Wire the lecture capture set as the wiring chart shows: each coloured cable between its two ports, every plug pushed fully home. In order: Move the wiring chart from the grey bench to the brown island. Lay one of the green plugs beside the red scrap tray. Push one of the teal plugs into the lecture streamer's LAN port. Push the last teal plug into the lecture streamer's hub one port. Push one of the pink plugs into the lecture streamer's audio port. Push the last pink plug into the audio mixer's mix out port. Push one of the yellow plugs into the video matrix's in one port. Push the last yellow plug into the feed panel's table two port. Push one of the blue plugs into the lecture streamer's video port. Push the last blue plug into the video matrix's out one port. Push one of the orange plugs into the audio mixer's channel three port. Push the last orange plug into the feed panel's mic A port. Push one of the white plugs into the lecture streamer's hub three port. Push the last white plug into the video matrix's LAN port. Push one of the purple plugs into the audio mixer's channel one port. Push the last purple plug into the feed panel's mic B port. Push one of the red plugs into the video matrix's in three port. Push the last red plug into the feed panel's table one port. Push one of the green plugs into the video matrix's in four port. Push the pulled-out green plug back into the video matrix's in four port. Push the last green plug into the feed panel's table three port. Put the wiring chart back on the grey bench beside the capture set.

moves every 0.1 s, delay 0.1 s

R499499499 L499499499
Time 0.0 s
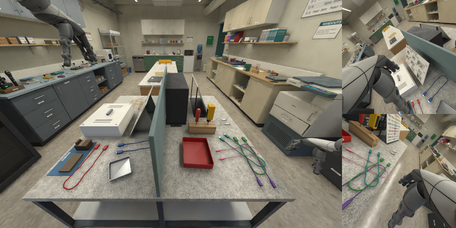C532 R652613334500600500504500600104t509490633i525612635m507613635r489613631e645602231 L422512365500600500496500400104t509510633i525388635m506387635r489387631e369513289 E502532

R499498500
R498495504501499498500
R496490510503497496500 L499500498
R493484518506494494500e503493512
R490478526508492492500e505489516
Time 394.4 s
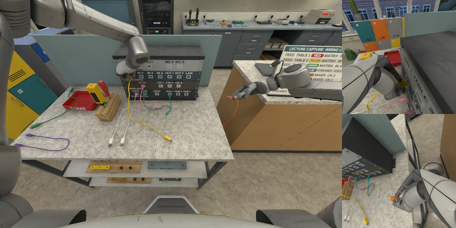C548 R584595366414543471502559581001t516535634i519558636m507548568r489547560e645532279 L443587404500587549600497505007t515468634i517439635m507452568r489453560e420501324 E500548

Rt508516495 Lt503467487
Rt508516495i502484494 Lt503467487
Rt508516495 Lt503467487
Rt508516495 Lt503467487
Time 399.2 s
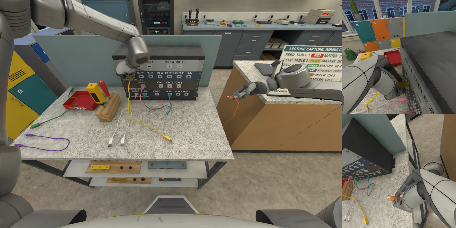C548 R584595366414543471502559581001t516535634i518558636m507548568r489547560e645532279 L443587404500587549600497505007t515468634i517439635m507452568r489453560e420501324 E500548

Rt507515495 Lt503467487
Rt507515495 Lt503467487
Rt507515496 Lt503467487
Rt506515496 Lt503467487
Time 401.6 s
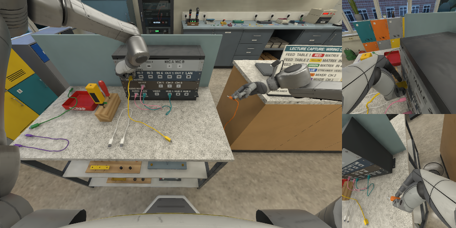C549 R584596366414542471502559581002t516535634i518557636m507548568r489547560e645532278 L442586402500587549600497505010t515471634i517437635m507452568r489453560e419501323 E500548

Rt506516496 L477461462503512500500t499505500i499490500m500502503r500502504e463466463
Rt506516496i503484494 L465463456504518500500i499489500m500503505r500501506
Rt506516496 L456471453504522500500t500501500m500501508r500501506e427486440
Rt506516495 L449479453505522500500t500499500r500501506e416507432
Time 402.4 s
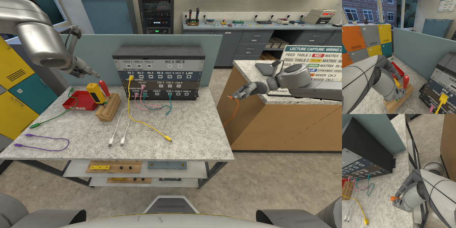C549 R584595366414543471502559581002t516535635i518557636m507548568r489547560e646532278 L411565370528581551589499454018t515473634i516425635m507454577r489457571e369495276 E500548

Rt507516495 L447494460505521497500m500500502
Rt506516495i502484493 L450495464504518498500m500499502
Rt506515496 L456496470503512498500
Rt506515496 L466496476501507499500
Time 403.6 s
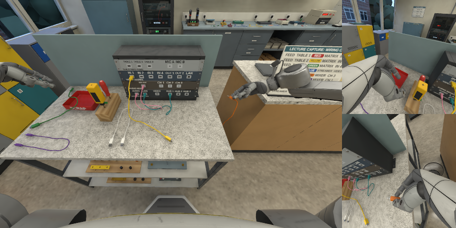C548 R584595366414543471502559581001t516535634i519557636m507548568r489547560e646532279 L384561350546577545570500428018t515473634i516425635m507453580r489457571e349534227 E500548

Rt507516495
Rt507516495
Rt507516495
Rt507515495
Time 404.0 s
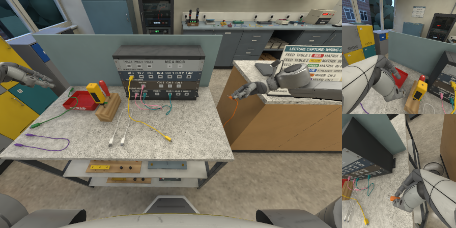C548 R584595366414543471502559581001t516535635i519557636m507548568r489547560e646532279 L384562350546577545570500428018t515473634i516425635m507453580r489457571e349534227 E500548

Rt507516495
Rt507516495
Rt507516496
R499499499t507516496
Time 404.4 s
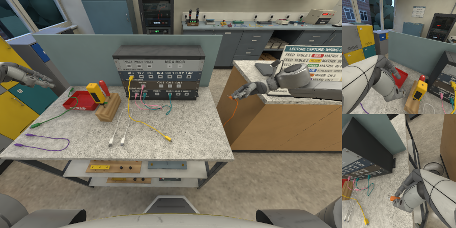C548 R584595366414543471502559581001t516535634i519557636m507548568r489547560e646532279 L384562350546577545570500428018t515473634i516425635m507453580r489457571e349534227 E500548

R498499499t507516495 B500498500
R497499499t507516495 B500497500
R497499499t507516495 L501499499 B500496500
R495500500t507516495 B499495500
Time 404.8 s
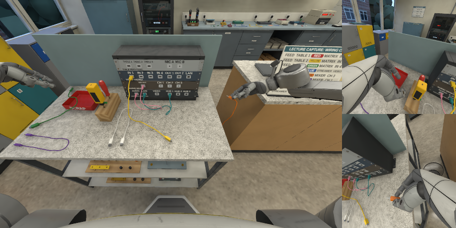C548 R583595366414543471502559581001t516535635i519557636m507548568r489547560e646532279 L384562350546577545570500428018t515473634i516425635m507453580r489457571e349534227 E500548

R493499500t507516495 B499493500
R492499499t507516495 B499492500
R492499499t507516495 B499491500
R491499500t507516495 B499490499
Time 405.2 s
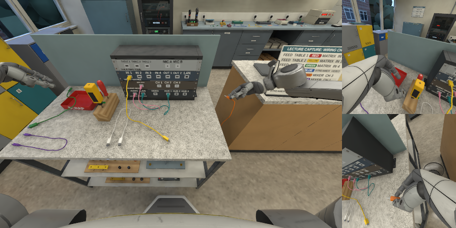C548 R579595367414543471502559581001t516535635i519557636m507548568r489547560e645532280 L384562350546577545570500428018t515473634i516425635m507453580r489457571e349534227 E500548

R489499501t507516495 B499489499
R488499501t507516495 B499488500
R487499500t507516495 B499487500
R486499500t507516495 B499486500
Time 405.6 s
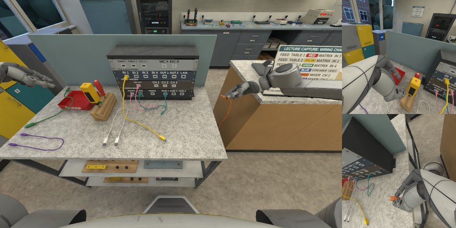C548 R574595367414543471502559581001t516535635i519557636m507548568r489547560e644532282 L384562350546577545570500428018t515473634i516425635m507453580r489457571e349534227 E500548

R485499500t507516495 B498485500
R484499500t507516495 B498484500
R484499500t507516495e494497510 B499484499
R484499501t507516495 B499484499
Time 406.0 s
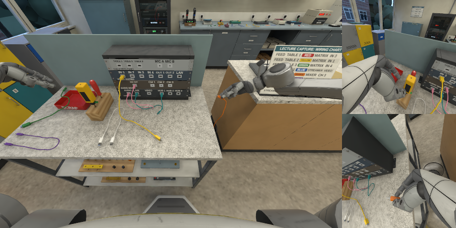C548 R568595368414543471502559581001t516535635i519557636m507548568r489547560e643533284 L384562350546577545570500428018t515473634i516425635m507453580r489457571e348534227 E500548

R483500502t507516495 B498483499
R483500501t507516495 B498482500
R483499500t508516495 B498482500
R483499500t508516495i501484494 B498483500
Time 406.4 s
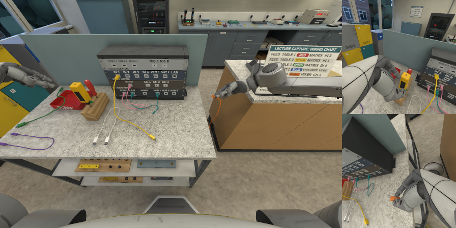C548 R561595369414543471502559581001t516535635i519557636m507548568r489547560e641532287 L384562350546577545570500428018t515473634i516425635m507453580r489457571e348534227 E500548

R482499501t508516495 B498483499
R482499501t508516495 B499482499
R482499501t508515496i503484494 B499482500
R484499501t508515495 B498483500
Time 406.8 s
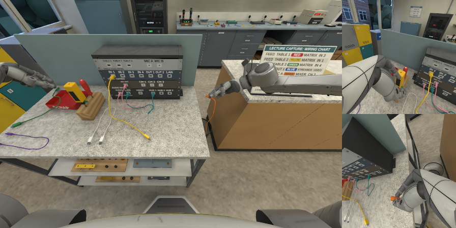C548 R553595370414543471502559581001t516535634i518558636m507548568r489547560e639532292 L384562350546577545570500428018t515473634i516425635m507453580r489457571e349534227 E500548

R484499500t508515495 B498483500
R483499499t507515495i502484493e491496511 B498483499
R484499500t507515496e491496511 B499484500
R485499501500499500500t507515496 B499485500
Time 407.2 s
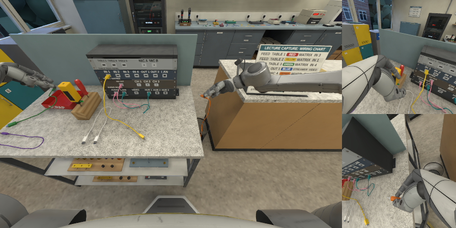C548 R546595371414543471502559581001t516535634i518558636m507548568r489547560e636530296 L384561350546577545570500428018t515473634i516425635m507453580r489457571e349534227 E500548

R485499501t508516496 B499485500
R486499501t508516495i503485494 B498486499
R487498500t508516495 B498487499
R488498499t508516495 B499488500
